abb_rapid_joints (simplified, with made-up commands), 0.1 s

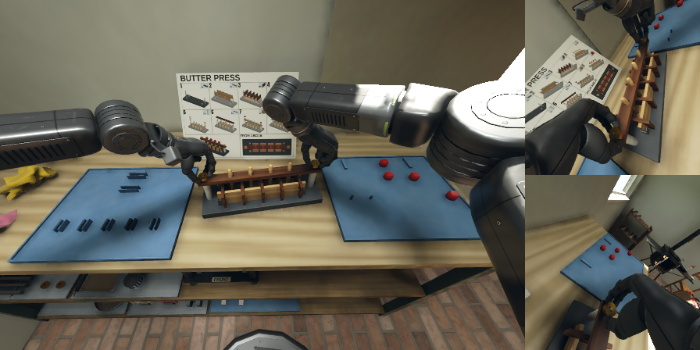R joints 113 5 -108 67 85 -109 138, 581 -93 121, 0 0 -100, 14 -99 1, 19, tips 14 29 124, 24 63 125, 6 64 125, -10 42 57, -22 41 51. L joints 130 59 -123 115 87 -44 26, 502 213 122, 0 0 -100, -85 53 0, 19, tips 17 -29 124, 24 -63 125, 6 -63 125, -10 -42 57, -22 -42 51. Torso joints 192. Base. Head 6 37. Camera 155 11 497, 69 8 -72, 10 -100 -1
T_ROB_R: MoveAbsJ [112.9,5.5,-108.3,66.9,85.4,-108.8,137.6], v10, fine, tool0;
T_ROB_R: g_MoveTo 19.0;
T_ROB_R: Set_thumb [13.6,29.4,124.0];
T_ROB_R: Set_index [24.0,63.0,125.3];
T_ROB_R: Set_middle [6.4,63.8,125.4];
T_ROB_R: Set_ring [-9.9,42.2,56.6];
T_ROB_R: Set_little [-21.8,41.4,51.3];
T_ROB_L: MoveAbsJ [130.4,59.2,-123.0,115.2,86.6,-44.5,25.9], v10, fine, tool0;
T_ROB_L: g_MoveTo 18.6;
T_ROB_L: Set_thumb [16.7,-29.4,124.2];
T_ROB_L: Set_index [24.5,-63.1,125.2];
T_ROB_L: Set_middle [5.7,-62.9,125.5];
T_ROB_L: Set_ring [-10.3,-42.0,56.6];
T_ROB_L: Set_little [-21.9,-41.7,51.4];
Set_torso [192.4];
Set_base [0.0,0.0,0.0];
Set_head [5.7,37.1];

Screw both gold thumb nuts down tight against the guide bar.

T_ROB_R: MoveAbsJ [112.8,5.2,-108.2,66.1,85.8,-109.2,137.2], v40, fine, tool0;
T_ROB_R: g_MoveTo 4.1;
T_ROB_R: Set_thumb [17.1,39.7,121.6];
T_ROB_R: Set_index [23.0,59.3,124.2];
T_ROB_R: Set_middle [6.3,58.0,123.3];
T_ROB_R: Set_ring [-10.7,42.9,55.8];
T_ROB_R: Set_little [-21.1,40.6,52.1];
T_ROB_L: MoveAbsJ [130.4,59.4,-122.9,115.1,86.8,-44.4,25.5], v10, fine, tool0;
T_ROB_L: g_MoveTo 3.4;
T_ROB_L: Set_thumb [13.0,-38.4,121.8];
T_ROB_L: Set_index [23.3,-57.5,123.7];
T_ROB_L: Set_middle [6.5,-57.5,123.5];
T_ROB_L: Set_ring [-10.6,-42.1,56.6];
T_ROB_L: Set_little [-21.8,-41.6,50.7];
Set_base [0.0,0.1,0.0];
